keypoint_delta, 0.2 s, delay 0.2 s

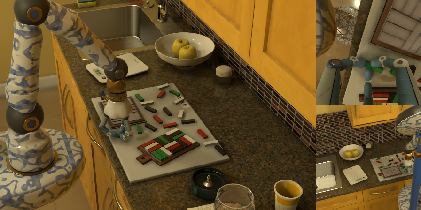R -134 1039 1419, 0 100 -1, 99 0 16, 15, tips 0 -16 132, 14 7 133, -14 7 133. Base. Camera 1056, 0 54 84, 100 1 0

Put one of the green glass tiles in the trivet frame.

R501478527516500501486500498t500500500i497500499m503499499 B500500500
